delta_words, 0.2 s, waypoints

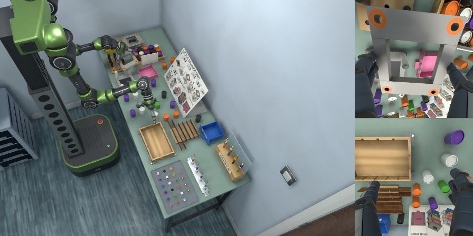R -79 1490 971, 0 100 0, -48 0 88, 126, tips 0 -75 146, 12 74 147, -12 74 147. L -278 1524 1468, 24 97 6, 84 -24 48, 124, tips 0 70 145, 12 -71 146, -12 -71 146. Base. Camera 1669, 6 84 53, 100 -7 0

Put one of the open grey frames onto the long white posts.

R left 1i500500500m500500500 L left 2 up 8 near 66 tipnear 3 cw 2 tipleft 8 close 15t500449502i500541505m500541505
